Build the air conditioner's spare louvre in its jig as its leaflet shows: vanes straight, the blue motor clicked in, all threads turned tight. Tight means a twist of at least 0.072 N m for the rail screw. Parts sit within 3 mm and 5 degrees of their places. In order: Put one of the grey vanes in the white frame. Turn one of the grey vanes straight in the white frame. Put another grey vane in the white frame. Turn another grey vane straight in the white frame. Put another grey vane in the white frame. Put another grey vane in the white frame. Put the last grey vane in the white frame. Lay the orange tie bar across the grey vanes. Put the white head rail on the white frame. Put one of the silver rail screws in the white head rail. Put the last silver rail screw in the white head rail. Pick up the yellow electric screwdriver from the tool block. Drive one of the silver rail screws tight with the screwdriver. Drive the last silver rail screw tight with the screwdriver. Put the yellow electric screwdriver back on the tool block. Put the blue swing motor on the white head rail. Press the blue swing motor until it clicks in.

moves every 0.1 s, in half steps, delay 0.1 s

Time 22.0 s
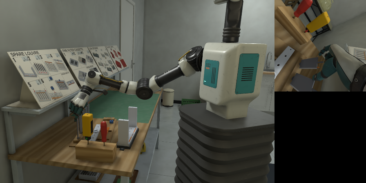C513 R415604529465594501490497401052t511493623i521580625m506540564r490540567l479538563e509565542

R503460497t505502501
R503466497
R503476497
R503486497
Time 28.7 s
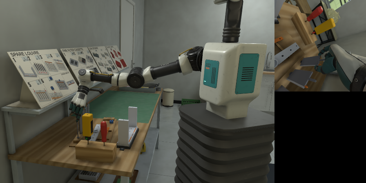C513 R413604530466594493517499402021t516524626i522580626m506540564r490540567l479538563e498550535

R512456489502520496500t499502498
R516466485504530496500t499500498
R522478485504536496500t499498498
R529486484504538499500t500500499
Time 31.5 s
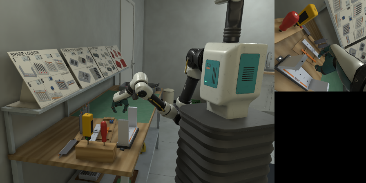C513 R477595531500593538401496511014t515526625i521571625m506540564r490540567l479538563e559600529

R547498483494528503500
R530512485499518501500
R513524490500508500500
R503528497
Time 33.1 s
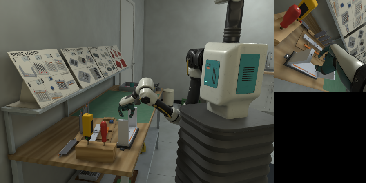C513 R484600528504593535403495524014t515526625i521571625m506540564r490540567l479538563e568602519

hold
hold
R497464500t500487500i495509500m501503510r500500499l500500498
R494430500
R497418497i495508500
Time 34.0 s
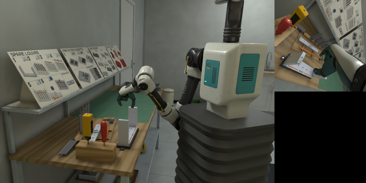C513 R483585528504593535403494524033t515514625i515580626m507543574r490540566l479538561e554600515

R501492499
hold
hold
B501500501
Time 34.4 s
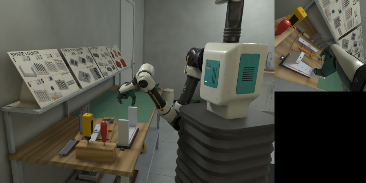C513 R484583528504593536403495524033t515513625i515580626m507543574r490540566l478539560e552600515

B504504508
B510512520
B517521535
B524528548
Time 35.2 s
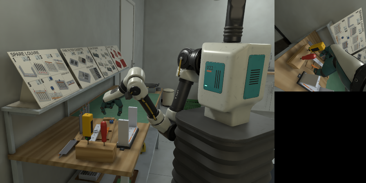C513 R466583481496593535400495503033t515513625i515580626m507543574r490540566l478539560e538600485

B536544575
B533541570
B530537563
B525531552
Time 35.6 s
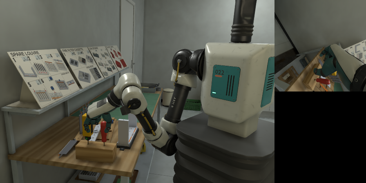C513 R460583427488593534402495480033t515513625i515580626m507543574r490540566l478539560e528600446

B519522538
B513514525
hold
hold
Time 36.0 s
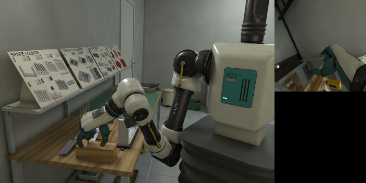C513 R461583409485593533404495472033t515513625i515580626m507543574r490540566l478539560e527600434

hold
hold
hold
hold
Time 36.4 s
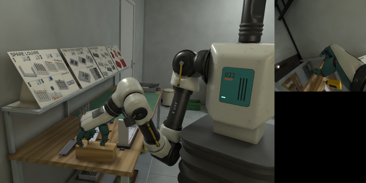C513 R461583411485593532404495472033t515513625i515580626m507543574r490540566l478539560e527600434

hold
hold
hold
hold
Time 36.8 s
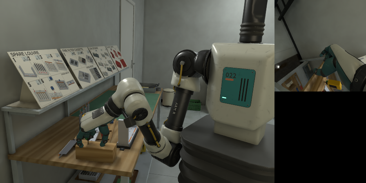C513 R461583410485593533404495472033t515513625i515580626m507543574r490540566l478539560e527600433

R498502504
R475524523510506502500
R451548550518512502500
R435562568523514501500
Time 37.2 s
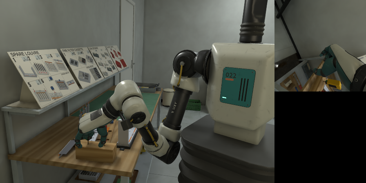C513 R456588415486591539403496476033t515513625i515580626m507543574r490540566l478539560e523599444

R432560576523514498500
R433554578523516498500
R434550579523518495500
R437546579520518495500
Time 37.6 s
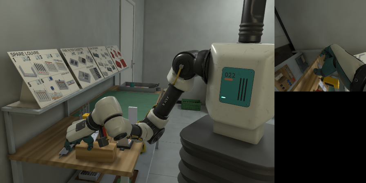C513 R442600432494584554401502486033t515513625i515580626m507543574r490540566l478539560e511590469

R436542583519518493500
R434540588517516492500
R436538589517516492500
R438536592516516490500
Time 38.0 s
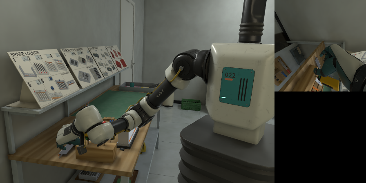C513 R430609451506576564400508499033t515513625i515580626m507543574r490540566l478539560e501578481

R441534595514516492500
R445532596513516493500
R447532598512514492500
R451530599510514493500
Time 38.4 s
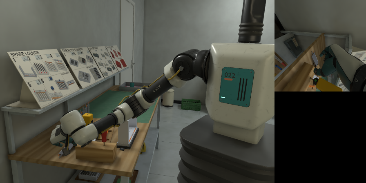C513 R418616471519569569402515512033t515513625i515580626m507543574r490540566l478539560e496571485

R454530602510514493500
R458530604507512493500
R464528601506512494500
R471524591507510496500
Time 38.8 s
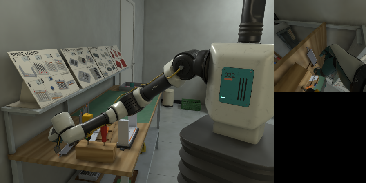C513 R410622492530565570405519523033t515513625i515580626m507543574r490540566l478539560e492569483

R480522580506508497500
R487522553503504497500
R495522532
R500522511
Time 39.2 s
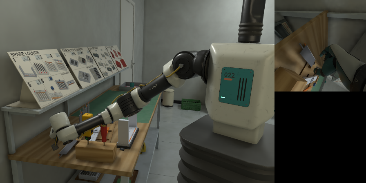C513 R407626505535562570406521528033t515513625i515580626m507543574r490540566l478539560e490569479

R501516501
hold
R503500497
hold
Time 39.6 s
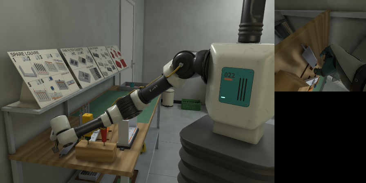C513 R406630506534562571406520528033t515513625i515580626m507543574r490540566l478539560e490571476

hold
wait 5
R504494499
hold
hold
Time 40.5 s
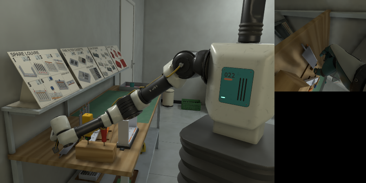C513 R406630506534562571406520527033t515513625i515580626m507543574r490540566l478539560e490571477

hold
R504510493501500507500
R505526487504498513500
R506536489503498511500
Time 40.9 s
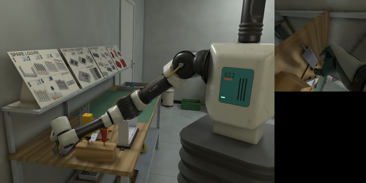C513 R407631505532563571405517527033t515513625i515580626m507543574r490540566l478539560e490572476

R503532494
R503526497
R503518497
R501508499
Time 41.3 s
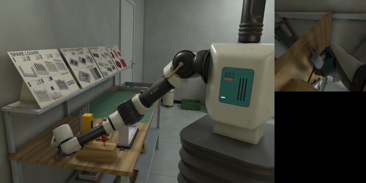C513 R407639504530563572405514527033t515513625i515580626m507543574r490540566l478539560e491576471

hold
hold
hold
R504494499
hold
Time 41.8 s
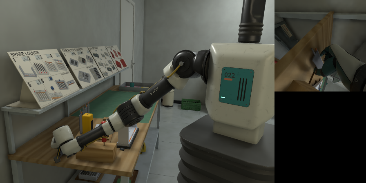C513 R406640504529563572405514527033t515513625i515580626m507543574r490540566l478539560e491576470

hold
hold
Rt499505500i500495500
hold
Rt500505500i500495500
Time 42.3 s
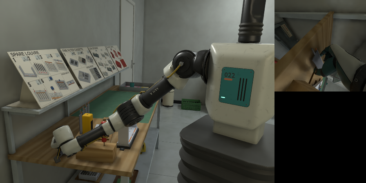C513 R407639504529563572405514527030t515515625i515578626m507543574r490540566l478539560e491576470

Rt500505500i500494500
Ri501495499
Rt501510498i502489498m500500498r500500498l501500498
Rt501517496i502483496m500500497r500500497
Rt501518496m500500497l501500497
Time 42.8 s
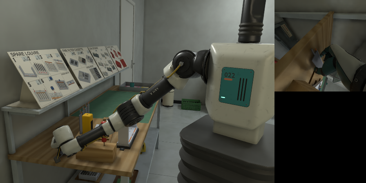C513 R407639504529563572405514527026t515518625i516574625m507543573r490540565l479539559e491576470

Rt501518496i501482496m500500497r500500497
Rm500500497r500500497l501500497
Rm500500497
Rm500500497r500500497l500500498
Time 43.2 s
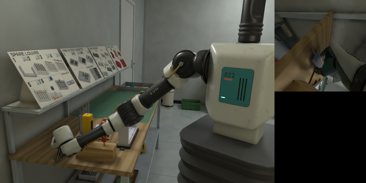C513 R407639504529563572405514527025t515519624i514574625m507544569r490540562l479539556e491576470

Rm500500497l500500498
R503494497
R501484499m500500497r500501498l500501498
R503472500
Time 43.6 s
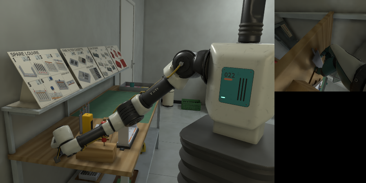C513 R406639504529563572405514527025t515519624i514574625m507544565r490540559l479540553e491576470

R503456500
R504450499m500501499r500501499l500501499
R503456497
R504470499
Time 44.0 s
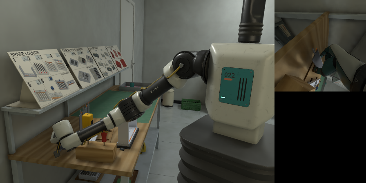C513 R407632504529563572405514527025t515519624i514574625m507544563r490541557l478541552e492574476

Rr499501499l500501499
R501492499
hold
hold
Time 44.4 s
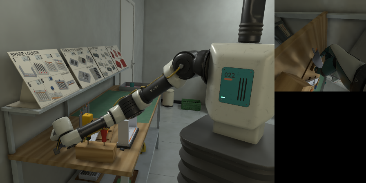C513 R406629504529563572405514527026t515519624i514574625m507544563r490542556l478542551e492572479

R503496497
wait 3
R510476458494506508500t500517497r500501499
R516456416490510515500
R522446390484510518500
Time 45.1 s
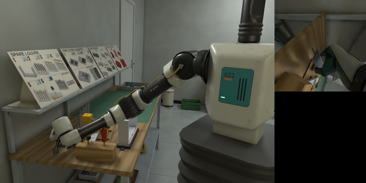C513 R407627499529566569405511529026t515519624i514574625m507545563r490543556l478542551e492572480

R530448389483510517500
R535454389481512518500
R541462392481514518500
R553472399480514519500
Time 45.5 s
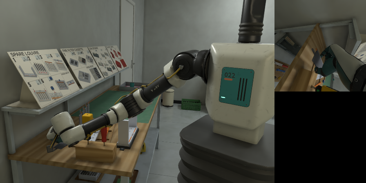C513 R414618475523578558407502536026t514518624i514574625m507545563r490543555l478542551e494572481

R567478408480516522500
R575484431481518526500
R578488451482518531500
R577490462481516532500
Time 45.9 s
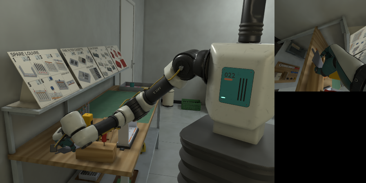C513 R427615459513589545412490546026t514518624i514574625m507545563r490543555l478542551e500575484

R574490465478514532500
R573490464475514529500
R573492464472512526500
R572490468471512525500
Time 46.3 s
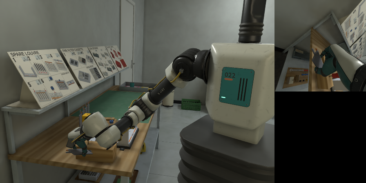C513 R441614452496596529420480556026t514518624i514574625m507545563r490543555l478542551e509577490

R570488472470510526500
R568488476470510526500
R566488479470508523500
R566488482468506522500
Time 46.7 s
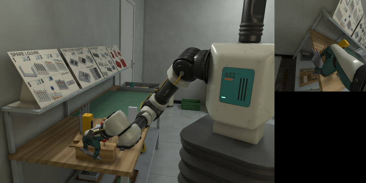C513 R454612447479597509428479566026t514518624i514574625m507545563r490543555l478542551e521579495

R565486485468506522500
R563486487467506520500
R560486490468506519500
R545488493476504512500
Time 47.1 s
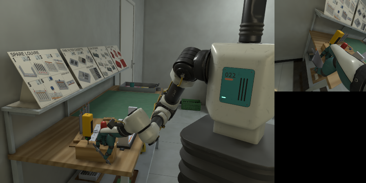C513 R466609444465593488433484573026t514518624i514574625m507545563r490543555l478542551e539579500

R530490494484504507500
R513494493493502504500
hold
R502498496500498500500
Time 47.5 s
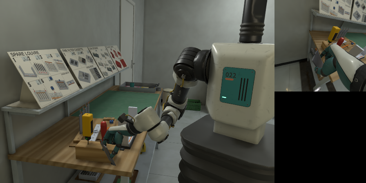C513 R469608443461591483435487575026t514518624i514574625m507545563r490543555l478542551e545579500

R502498496
hold
B500500497
B498499489
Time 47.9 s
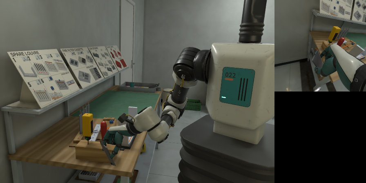C513 R469608444462591482435487575026t514518624i514574625m507545563r490543555l478542551e545578501

B496498477
B494498465
B492497453
B489497443
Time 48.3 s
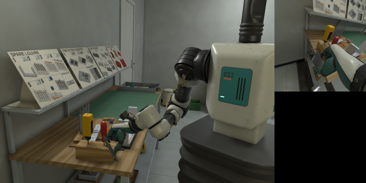C513 R473608456460591486442487581026t514518624i514574625m507545563r490543555l478542551e554578506

B488496435
B487496428
B487495424
B486496421
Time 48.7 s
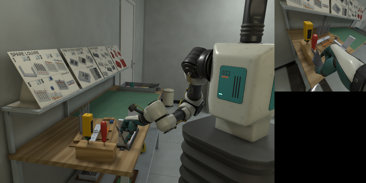C513 R487608483458591494460487591026t514518624i514574625m507545563r490543555l478542551e576578515

B486496420
B485496421
B486495425
B488496432
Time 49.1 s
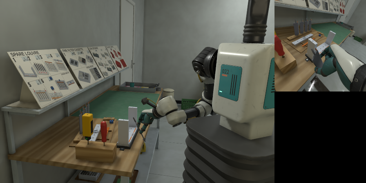C513 R505608505458591503479487597026t514518624i514574625m507545563r490543555l478542551e596578519

B490496439
B491497448
B492497458
B494498469
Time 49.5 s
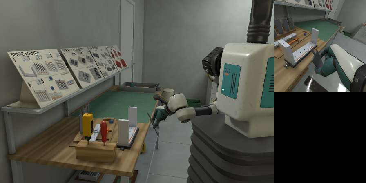C513 R523608521459591510496487599026t514518624i514574625m507545563r490543555l478542551e616579519

B497499483
hold
hold
hold
